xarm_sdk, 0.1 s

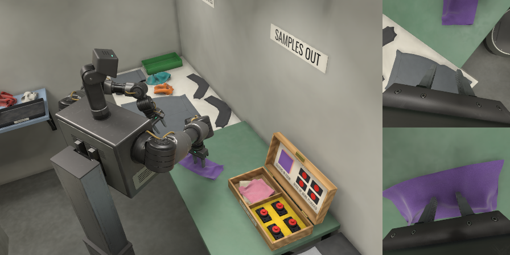R 543 -20 17, 1 0 -100, 3 100 0, 46. L 543 242 161, 27 -14 -95, -94 18 -30, 46. Base. Camera -519 -956 1376, 58 53 -61, 61 -78 -9
right.set_servo_cartesian([542.8, -19.7, 17.4, -179.9, 0.4, 178.2])
right.set_gripper_position(355)
left.set_servo_cartesian([542.8, 241.9, 161.4, -162.7, -4.9, -102.2])
left.set_gripper_position(359)
base.move(0.0, 0.0, 0.0)

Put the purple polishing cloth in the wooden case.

right.set_servo_cartesian([542.8, -19.5, 14.6, -179.9, 0.3, 178.2])
base.move(-0.1, 0.0, 0.0)
